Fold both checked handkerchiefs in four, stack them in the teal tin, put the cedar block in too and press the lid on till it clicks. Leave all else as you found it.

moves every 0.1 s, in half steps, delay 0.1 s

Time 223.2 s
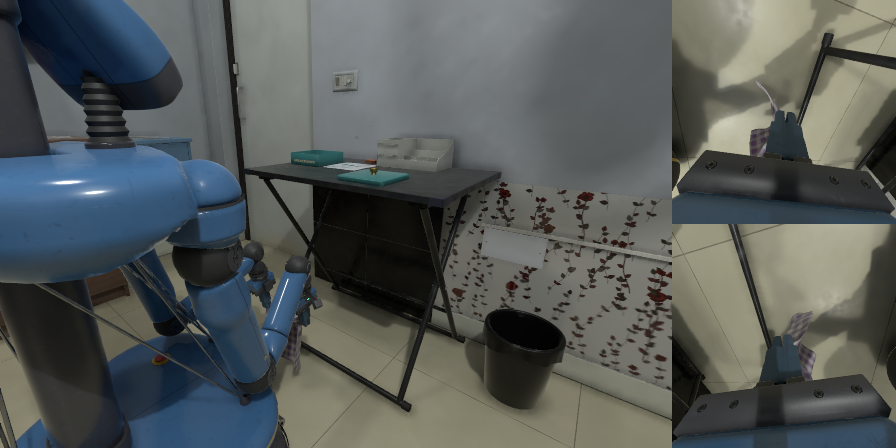C518 R476665485506598519437518425002e454644406 L437668517514598513560482578002e377646462

R487466496511500497500 L487478501507504496500
L494492500
R500496500502500501500 L498496501
R500500500
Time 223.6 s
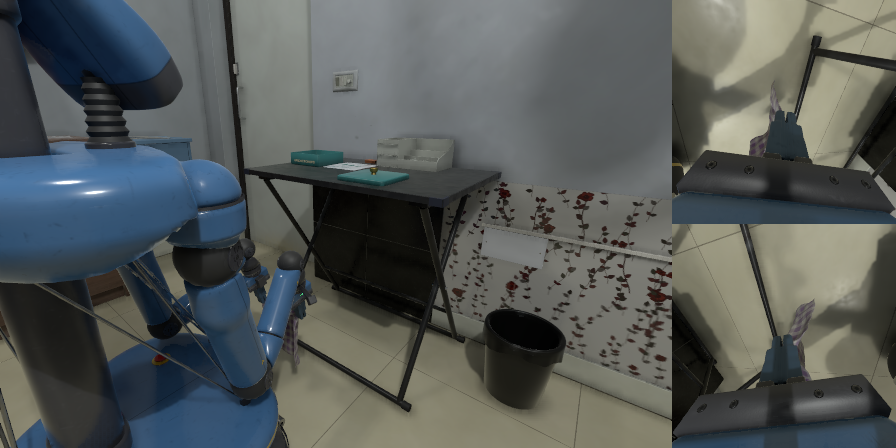C518 R474658484507596526437525426002e452645403 L434663517517597517562476575002e374646459

hold
hold
hold
hold
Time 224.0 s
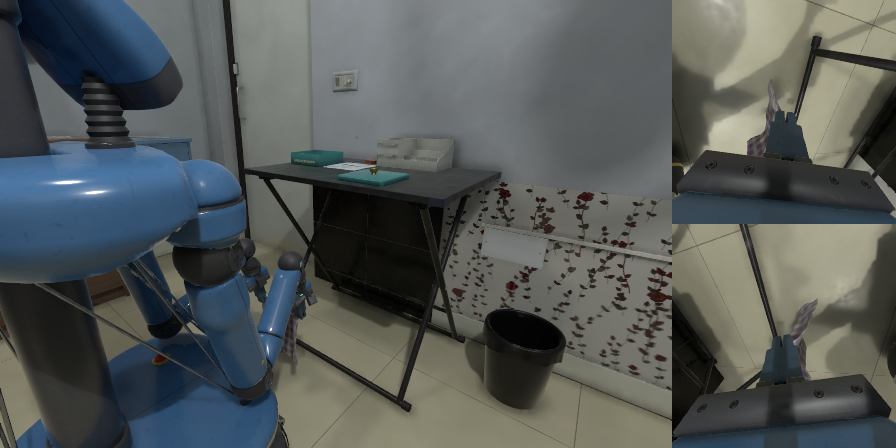C518 R474658484507596527437525426002e452645403 L434663517517597517562476575002e374646459

hold
hold
hold
hold
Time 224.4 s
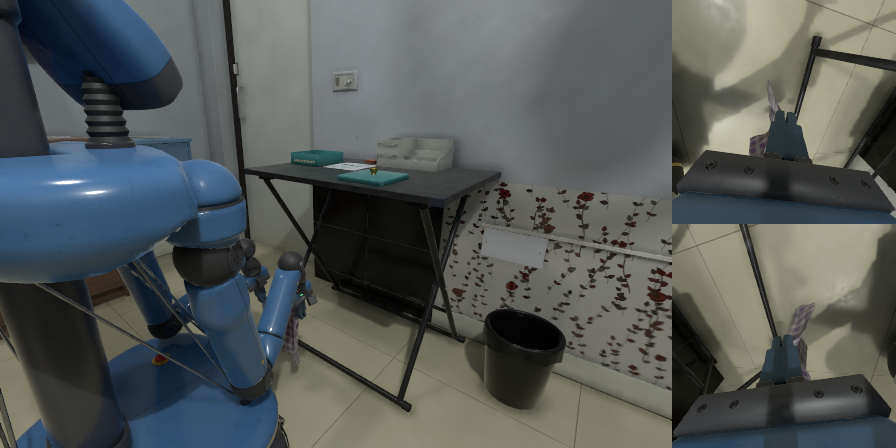C518 R474658484507596527437525426002e452645403 L434663517517597517562476575002e374646459

hold
hold
hold
R500498500
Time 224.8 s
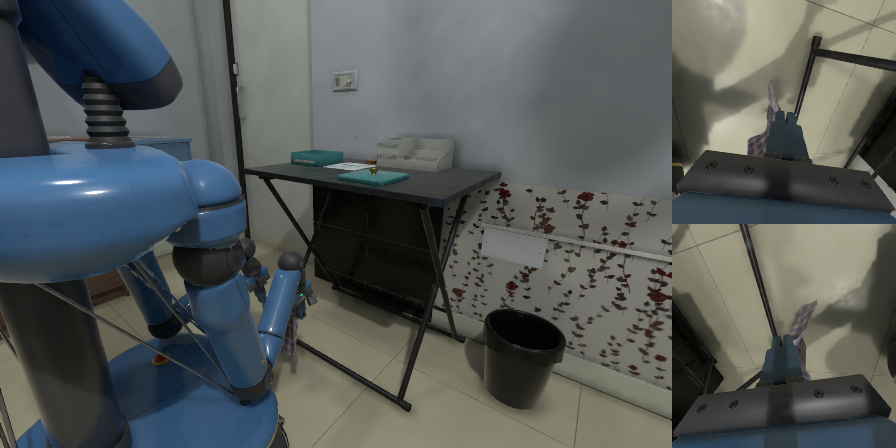C518 R474658484507596527437525426002e452645403 L434663517517597517562476575002e374646459

R500496500 L500496500
R500490500e500490500 L500490500e500490500
R500482500e500480500 L500482500e498480499
R500476500e500474500 L500478500e499474498
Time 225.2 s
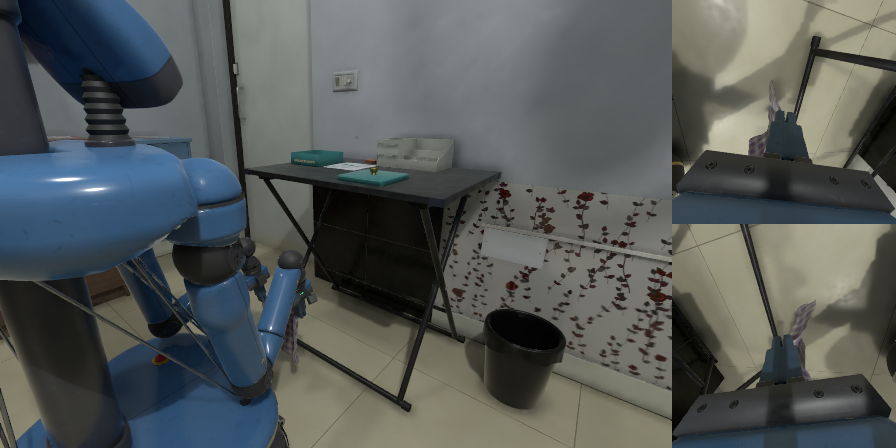C518 R474657484507596527437525426002e453644403 L435662517517597517562476575002e374646460

R500472500e500470500 L500472500e498470499
R500466500e500464500 L500466500e500464500
R500460500e500460500 L500460500e500460500
R500454500e499458502 L500454500e502458501
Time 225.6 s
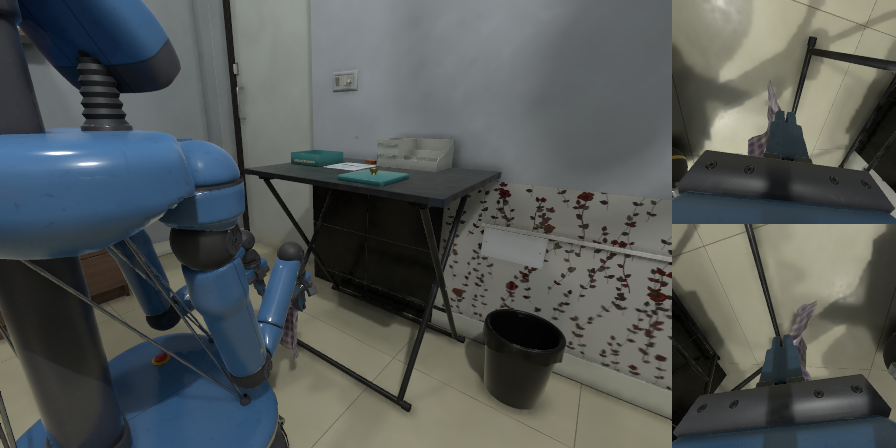C518 R474648484507596527437525426002e453635403 L434654517517597517562476575002e374637459

R500448500e501458504 L500448500e503458503
R500450500e501458504 L500448500e503458503
R500458500e499458502 L500456500e500460500
R500458500e500460500 L500460500e500460500
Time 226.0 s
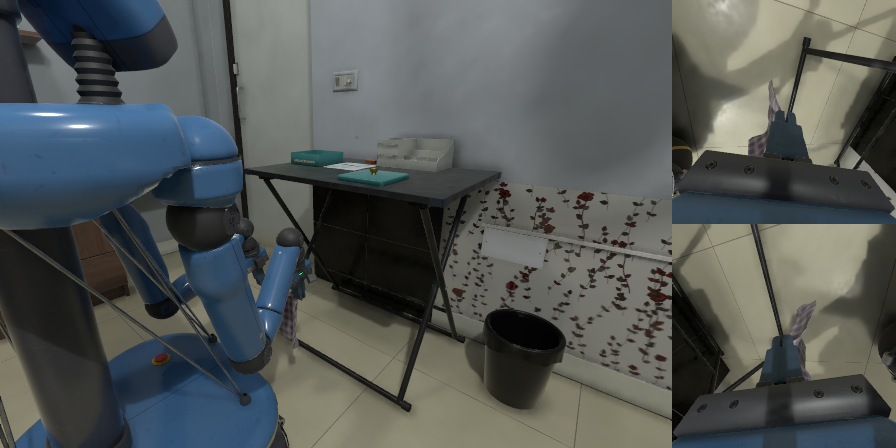C518 R474639484507596527437525426002e453628404 L435644517517597517562476575002e375629460

R500458500e499460502 L501460498e500460500
R500458500e499460502 L500460500e500460500
R500462500e500460500 L500462500e498460499
R500460500e500460500 L500460500e498460499
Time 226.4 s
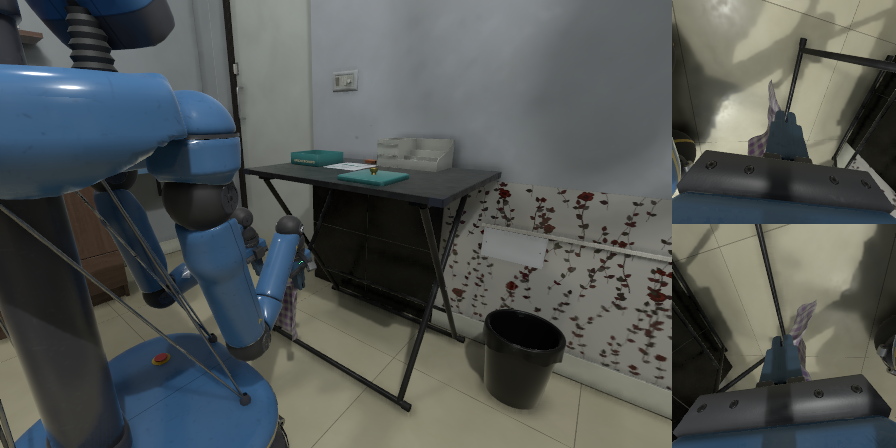C518 R474629484507596527437525426002e453616404 L435634517517597517562476575002e375618460

R500462500e500460500 L500460500e498460499
R500460500e500460500 L500460500e500460500
R500460500e500460500 L500460500e498460499
R500458500e499460502 L500458500e500460500
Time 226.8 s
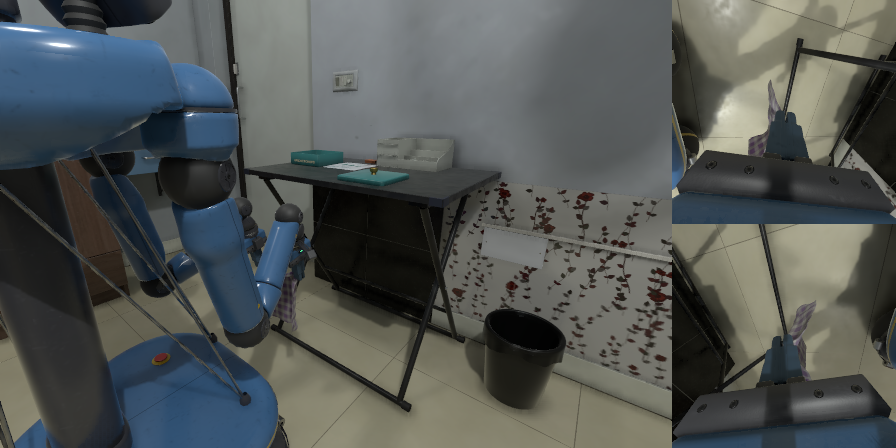C518 R474621484507596527437525426002e453610404 L435626517517597517562476575002e375612460

R500458500e500460500 L500458500e500460500
R500460500e500460500 L500460500e498460499
R500462500e500460500 L500462500e498460499
R500462500e500460500 L500462500e498460499
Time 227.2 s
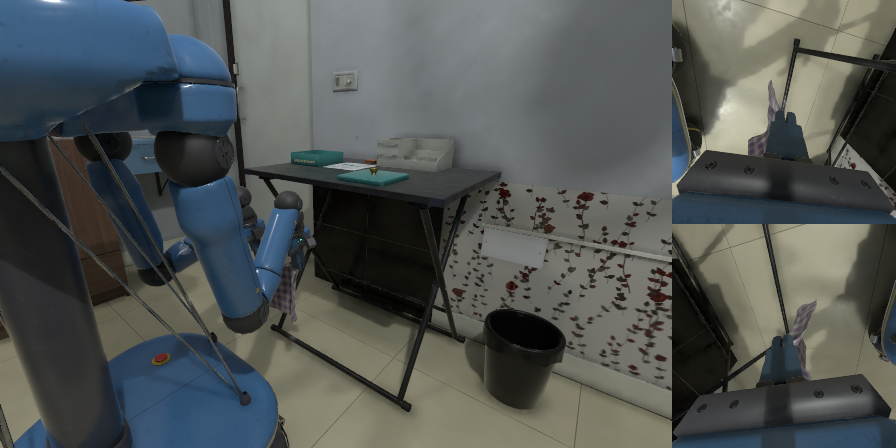C518 R474611484507596527437525426002e453598404 L435616517517597517562476575002e375600460

R500458500e500460500 L500458500e500460500
R500458500e500460500 L500458500e500460500
R500460500e500460500 L500460500e498460499
R500462500e500460500 L500462500e499460498
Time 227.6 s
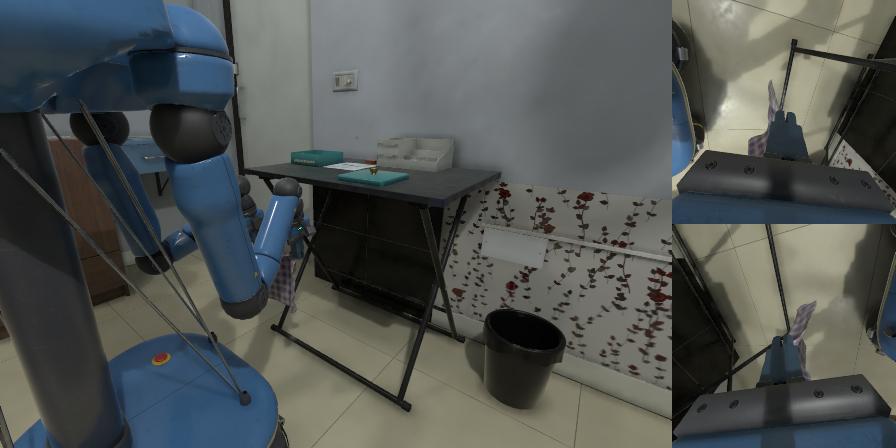C518 R474602484507596527437525426002e453589404 L435607517517597517562476575002e375591460

R500458500e500460500 L500458500e500460500
R498458499e500460500 L500458500e500460500
R500460500e500460500 L500462500e498460499
R500460500e500460500 L499460498e498460499
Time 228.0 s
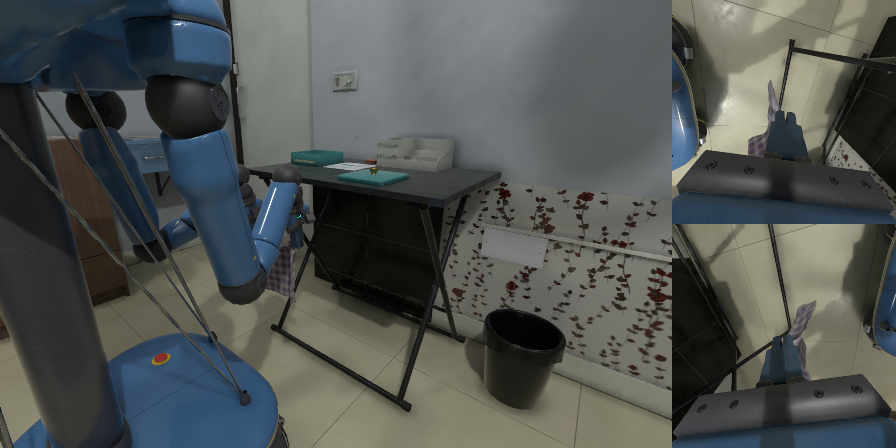C518 R474593484507596527437525426002e453580404 L435598517517597517562476575002e375582460

R500458500e500460500 L501458498e500460500
R500460500e500460500 L500460500e500460500
R500460500e500460500 L500460500e500460500
R500460500e500460500 L500460500e500460500
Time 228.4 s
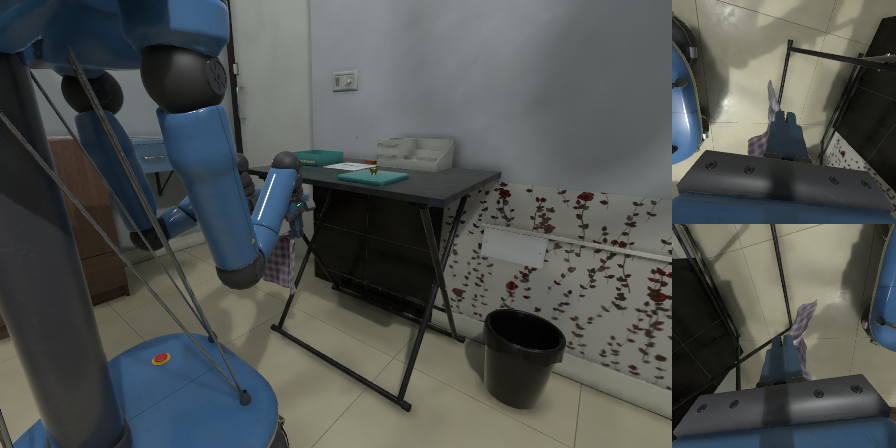C518 R474584484507596527437525426002e453571404 L435589517517597517562476575002e375573460

R500458500e500460500 L500458500e500460500
R500460500e500460500 L500460500e500460500
R500460500e500460500 L500460500e500460500
R500460500e500460500 L500460500e498460499
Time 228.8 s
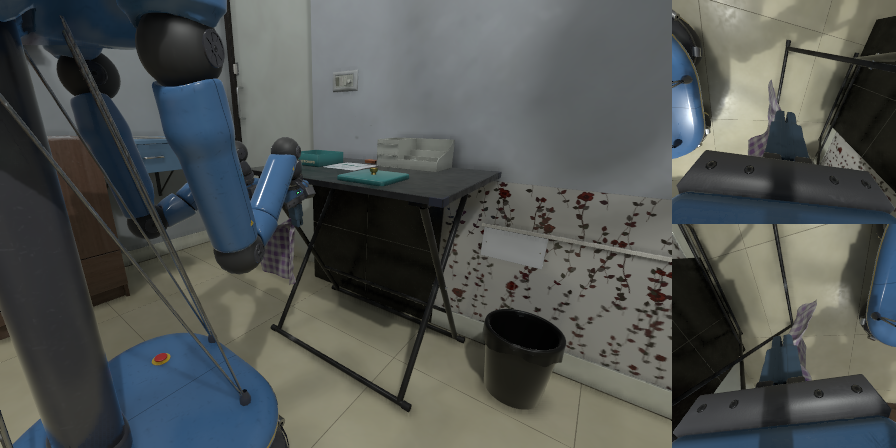C518 R474576484507596527437525426002e453565404 L435581517517597517562476575002e375567460

R500460500e500460500 L500460500e500460500
R500462500e500460500 L500462500e498460499
R501460498e500460500 L500460500e500460500
R499460498e500460500 L500460500e500460500
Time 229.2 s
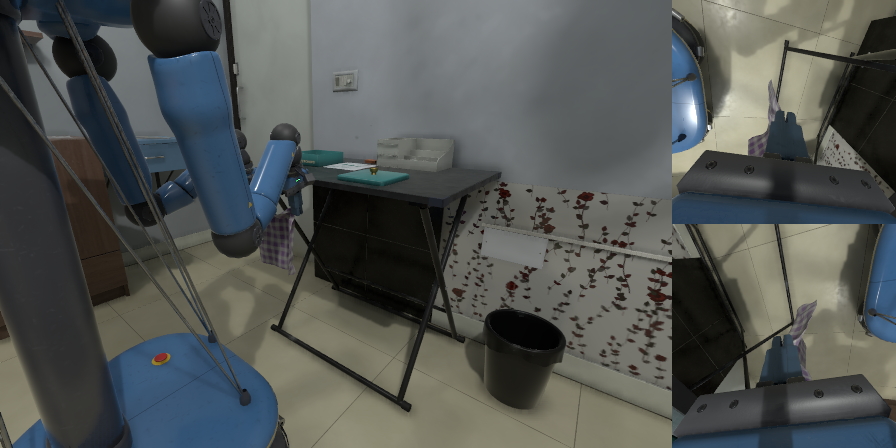C518 R474566484507596527437525426002e453553404 L435571517517597517562476575002e375555460

R498464499e499462498 L500464500e499460498
R500472500e497462495 L498472499e495462494
R500478500e499470496 L500478500e495470496
R500484500e501482498 L500484500e498482499
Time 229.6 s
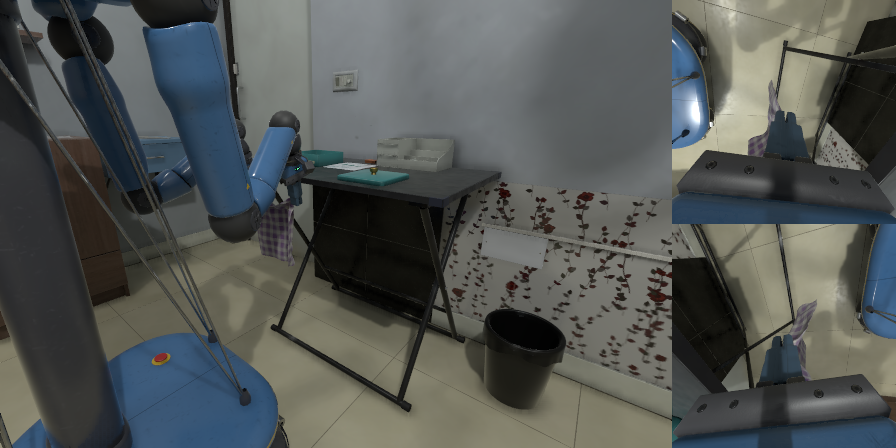C518 R474559484507596527437525426002e452545403 L435565517517597517562476575002e374547459

R500490500e500492500 L500490500e500492500
L500494500
hold
hold
hold
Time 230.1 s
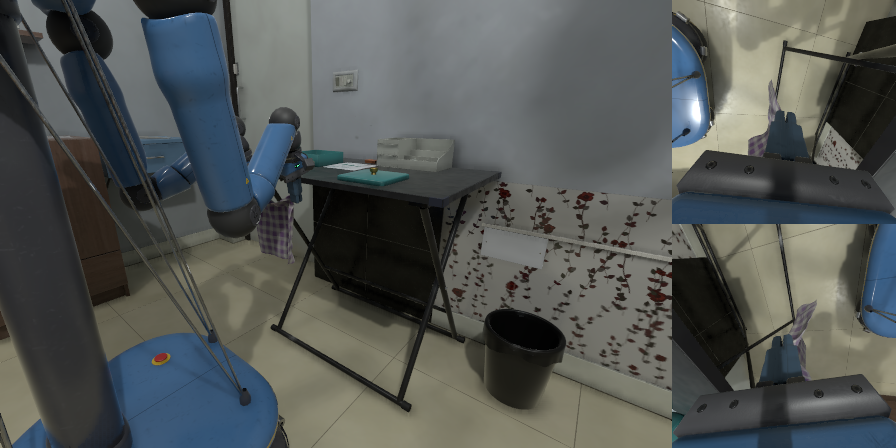C518 R474558484507596527437525426002e452544403 L435564517517597517562476575002e374546459

R500496500 L500496500
R500490500e500490500 L500490500e500492500
R500482500e500480500 L500480500e500480500
R500474500e500472500 L500472500e500472500
R499466498e500466500 L500466500e500466500
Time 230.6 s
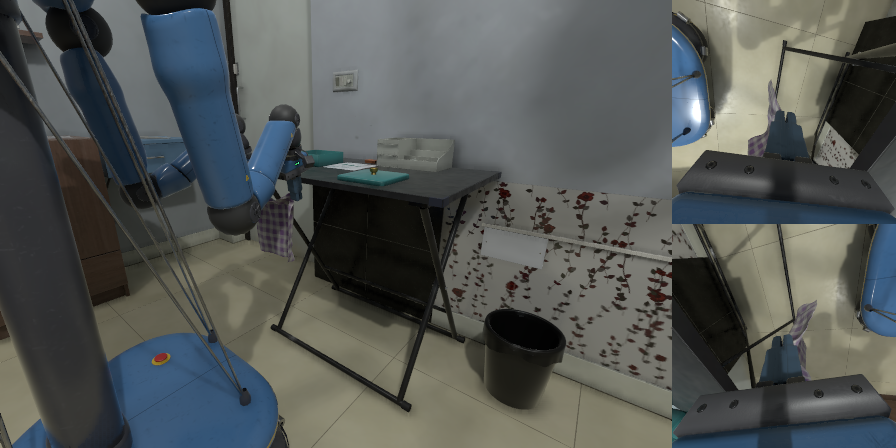C518 R474556484507596527437525426002e453542403 L435561517517597517562476575002e374544459

R501458498e500462500 L500460500e500462500
R500452500e501458504 L500454500e501460502
R500448500e500458506 L500448500e503458503
R500452500e501458504 L500452500e501458502
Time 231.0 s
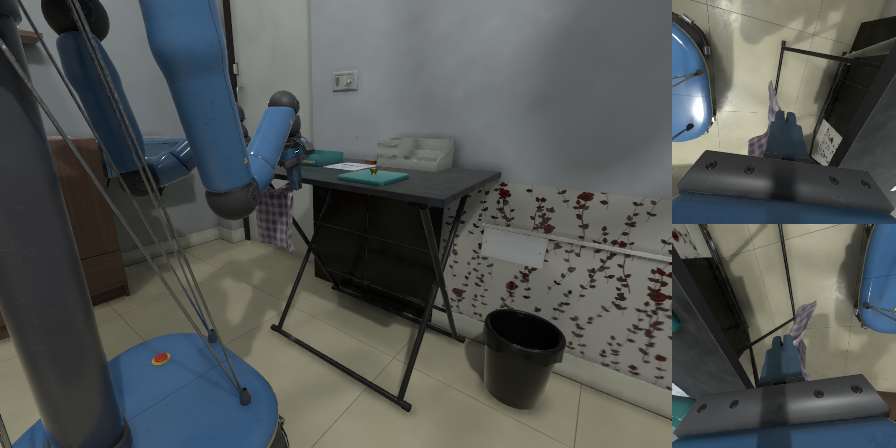C518 R474547484507596527437525426002e453534403 L435552517517597517562476575002e374536460

R500458500e499460502 L501458498e500460500
R500460500e500460500 L499460498e498460499
R500460500e500460500 L498460499e498460499
R500458500e499460502 L500458500e500460500
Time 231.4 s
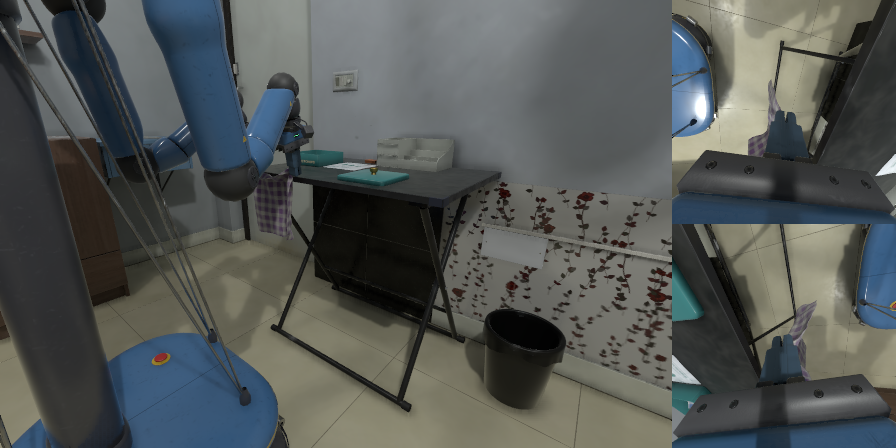C518 R474537484507596527437525426002e453525404 L435542517517597517562476575002e375527460

R500460500e500460500 L500460500e500460500
R500458500e500460500 L500460500e500460500
R500460500e500460500 L500460500e500460500
R500462500e500460500 L500462500e498460499
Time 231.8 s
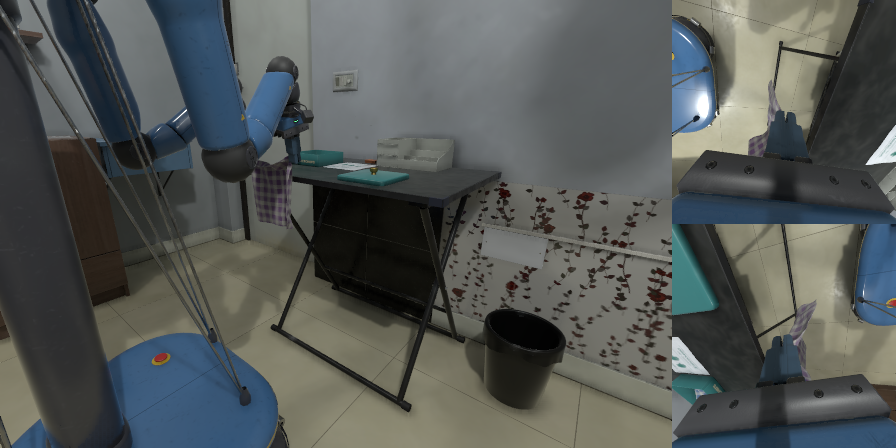C518 R474527484507596527437525426002e453514404 L435532517517597517562476575002e375516460

R498460499e500460500 L500460500e500460500
R498460499e500460500 L500460500e500460500
R500460500e500460500 L500460500e498460499
R500460500e500460500 L500458500e500460500
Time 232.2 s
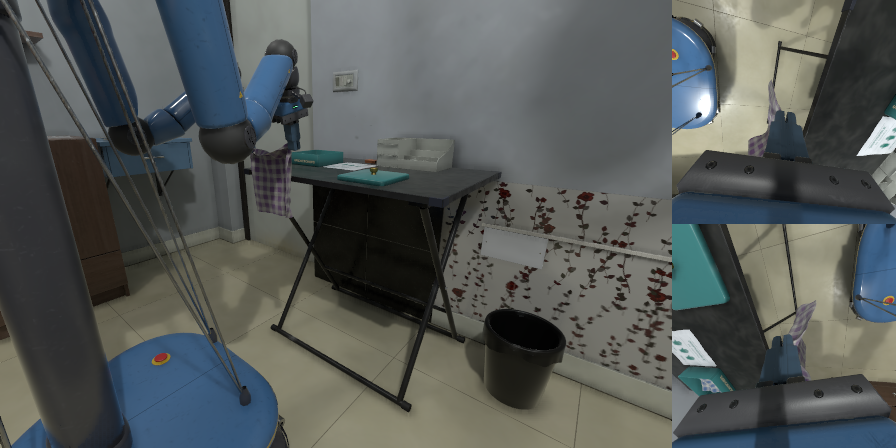C518 R474519484507596527437525426002e453507404 L435524517517597517562476575002e375509460

R500460500e500460500 L500460500e500460500
R500460500e500460500 L500460500e500460500
R500458500e499460502 L498458499e500460500
R500460500e500460500 L500460500e498460499
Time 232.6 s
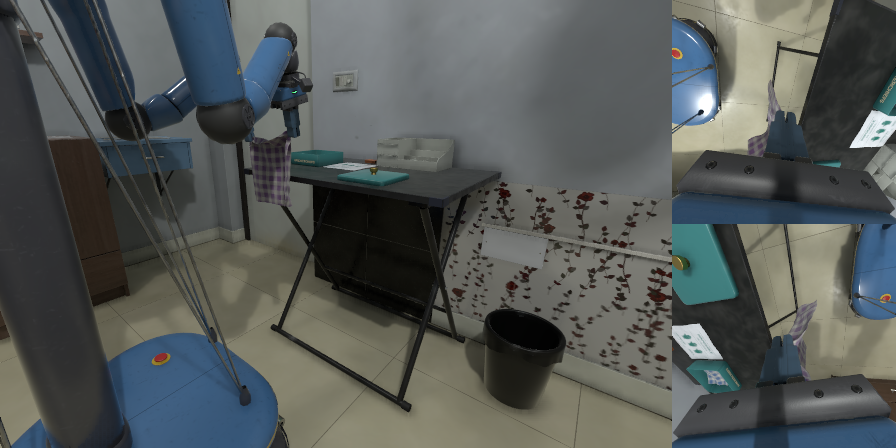C518 R474509484507596527437525426002e453496404 L435514517517597517562476575002e375498460

R500458500e500460500 L500460500e500460500
R500460500e500460500 L501460498e500460500
R500462500e500460500 L500460500e498460499
R500458500e500460500 L500458500e500460500
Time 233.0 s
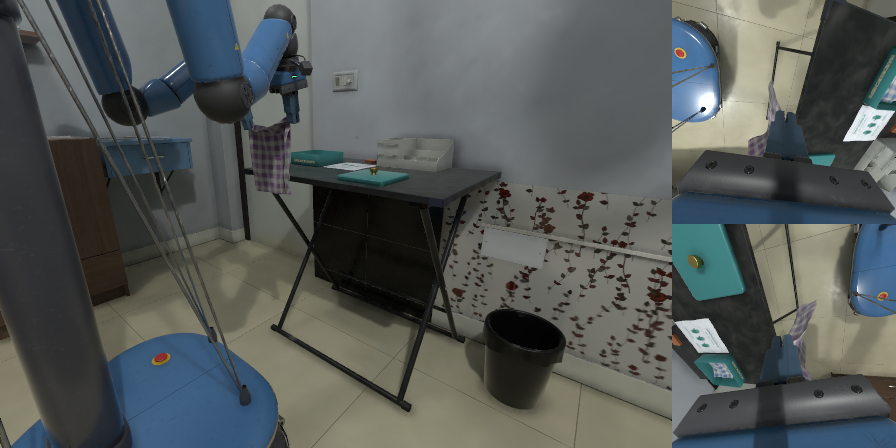C518 R474501484507596527437525426002e453489404 L435507517517597517562476575002e375491460

R501460498e500460500 L500460500e500460500
R500460500e500460500 L500460500e500460500
R500460500e500460500 L500460500e498460499
R498462499e499460498 L500464500e497460497
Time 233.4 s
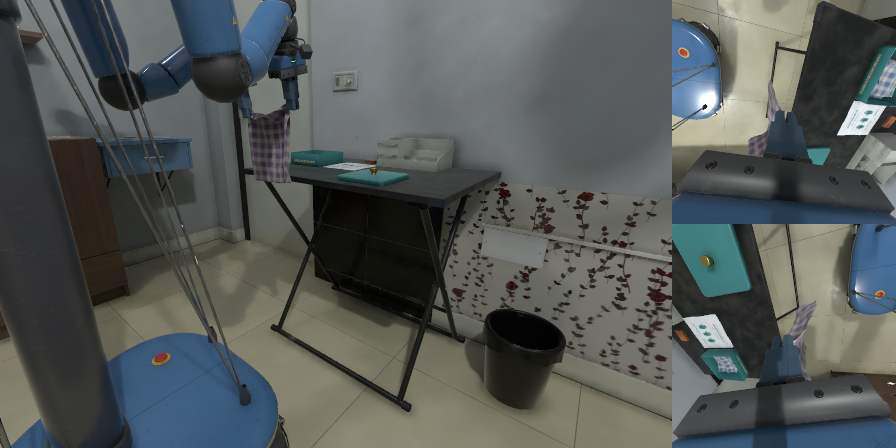C518 R474493484507596527437525426002e453480404 L435498517517597517562476575002e375482460

R498470499e498460493 L498470499e495460494
R500478500e497468495 L499476498e495468496
R501486498e499482498 L501484498e499482498
R501492498
